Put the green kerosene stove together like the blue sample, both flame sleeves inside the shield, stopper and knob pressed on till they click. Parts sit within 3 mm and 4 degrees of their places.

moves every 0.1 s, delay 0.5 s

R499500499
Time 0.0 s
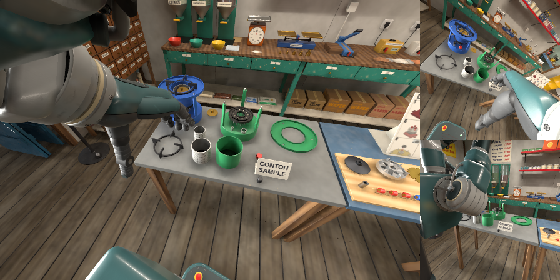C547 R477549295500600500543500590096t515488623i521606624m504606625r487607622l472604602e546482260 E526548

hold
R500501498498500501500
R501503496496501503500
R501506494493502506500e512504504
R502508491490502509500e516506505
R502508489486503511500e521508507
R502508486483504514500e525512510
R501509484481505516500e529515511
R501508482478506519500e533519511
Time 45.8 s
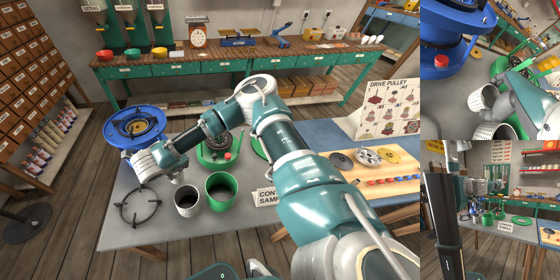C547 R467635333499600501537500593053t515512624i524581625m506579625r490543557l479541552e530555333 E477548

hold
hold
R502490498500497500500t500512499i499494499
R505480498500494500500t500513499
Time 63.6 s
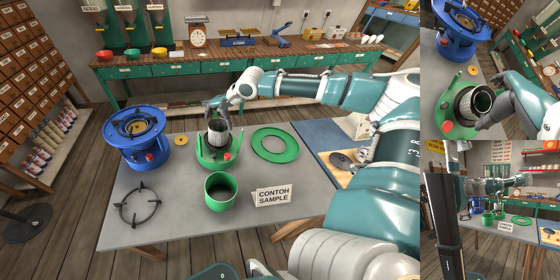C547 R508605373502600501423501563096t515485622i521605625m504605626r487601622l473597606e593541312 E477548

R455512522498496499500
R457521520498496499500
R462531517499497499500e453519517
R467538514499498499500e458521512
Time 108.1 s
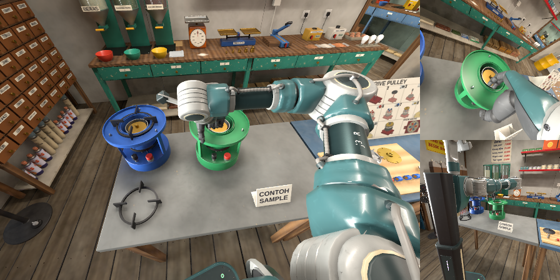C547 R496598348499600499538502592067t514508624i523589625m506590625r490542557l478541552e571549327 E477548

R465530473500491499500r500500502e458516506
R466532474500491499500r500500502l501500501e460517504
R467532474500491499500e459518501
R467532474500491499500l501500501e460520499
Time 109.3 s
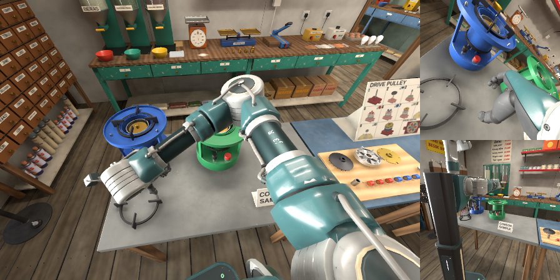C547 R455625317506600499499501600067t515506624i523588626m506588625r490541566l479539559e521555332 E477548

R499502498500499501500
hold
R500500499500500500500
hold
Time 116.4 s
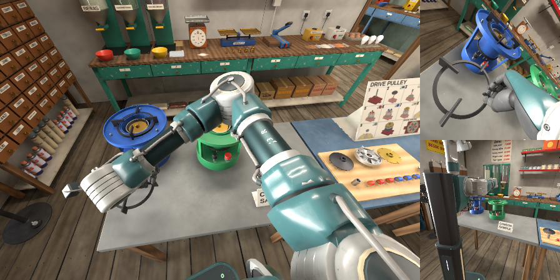C547 R448621312506600501488499599000t519542624i521556622m503555619r490543612l479539559e516551330 E477548

R544493534498499500500
R544497534498498500500
R543498534
R543499534499499499500e558508489
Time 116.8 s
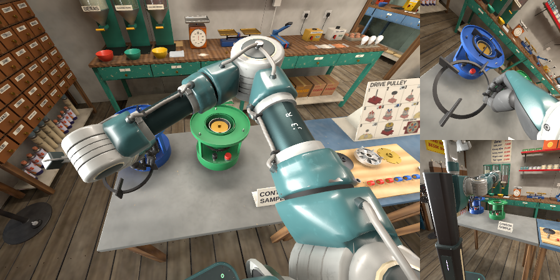C547 R454596316506600500488500599000t519542624i521556622m503555619r490543612l479539559e525534330 E477548

R543499534499499500500e555511485
R543498535499498500500e552515483
R543498535499498500500e548515481
R543498535498499500500e544510479
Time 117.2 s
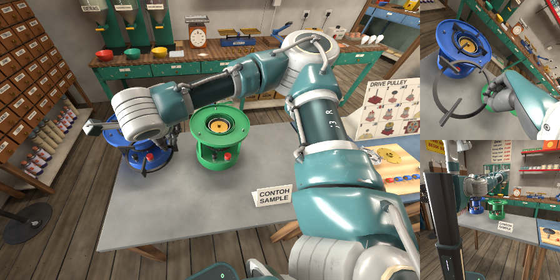C547 R470591329507600498486503599000t519542624i521556622m503555619r490543612l479539559e549534330 E477548

R543498534499499500500
R543497534499499500500
R543498534499498500500
R542498534499498500500
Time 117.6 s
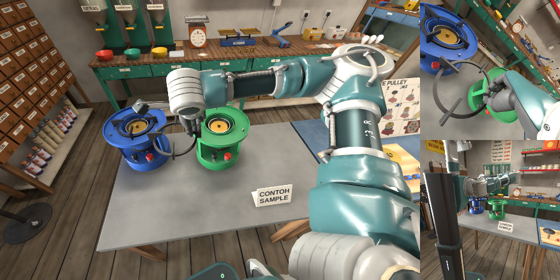C547 R488591344508600496484505599000t519542624i521556622m503555619r490543612l479539559e571538325 E477548

R537502530499499500500
R529507524
R519510515
R511508508500499500500e504500496
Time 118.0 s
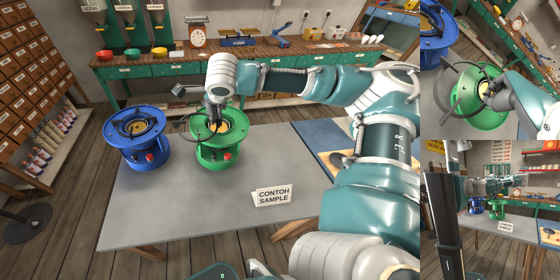C547 R506591359509599494482508598000t519542624i521556623m503555619r490543612l479539559e587542317 E477548

R505504502e503499497
R501500500
hold
hold
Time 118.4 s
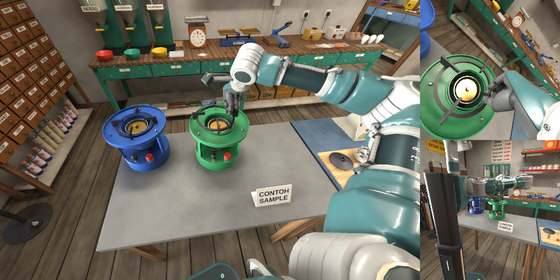C547 R521593372510599492480510598000t519542624i521556623m503555619r490543612l479539559e594546311 E477548

hold
R498503497
R497507495500499501500
R497512495500498501500
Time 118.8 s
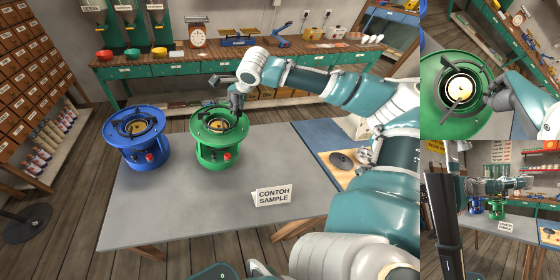C547 R525595375510599492480510597000t519542624i521556623m503555619r490543612l479539559e596546310 E477548

R498513497
R499511498
R499507498
hold
hold
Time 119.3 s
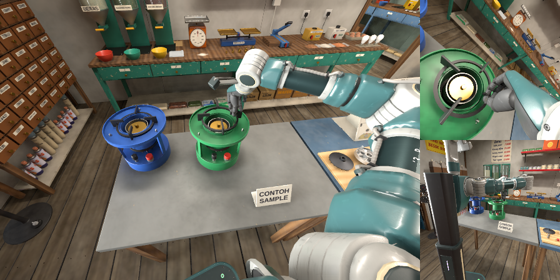C547 R524597375510599492479510597000t519542624i521556623m503555619r490543612l479539559e596547310 E477548

hold
hold
hold
R500500499500500500500t500513495i499493497m501495497r500501501
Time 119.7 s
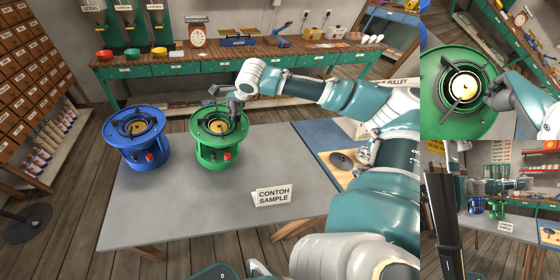C547 R524602374510599492478510597000t519542624i521556623m503555619r490543612l479539559e596548310 E477548

Rt499500500i500499500m500499500r500501500
Rt500499500i500501500m500501500r500501500
Rt500499500i500502500m500502500r500501500
Rt500499499i500502500m500503500
R499500498t500497500i500503501m499504501r500498498
Rt497484500i501512502m500513504r500492475
Ri502513502m501514505r500494465
Rt497488500i502510501m503511504r501498465
Rt498495500i501503501r501503480
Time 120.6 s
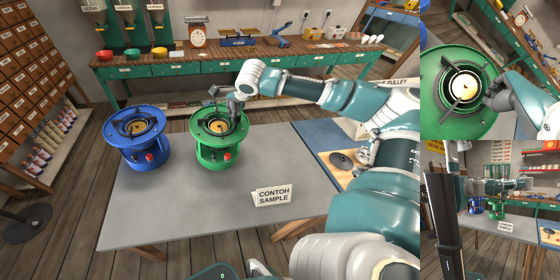C547 R524602374510599492478510597002t519539624i521558623m503556619r490543611l479539559e596548310 E477548

Ri501499500m502500501r500503490
Rr500502495
R500493498t499500500m501499501
R501484498
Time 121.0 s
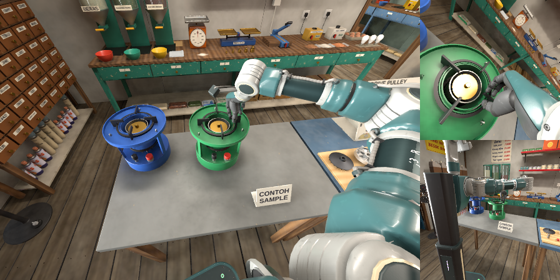C547 R524602374510599492478510597024t518528624i522568625m503567623r490535589l479539559e596548310 E477548

R504472495r500501499
R509463491
R518460484502500502500
R528463476504500504500
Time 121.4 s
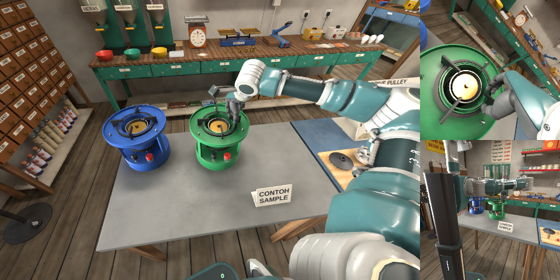C547 R524602374510599492478510597033t516523624i523571625m505571625r490539569l479539559e596548310 E477548

R533471472505500506500
R533482472504500505500
R526491478503500504500
R518496485502500503500
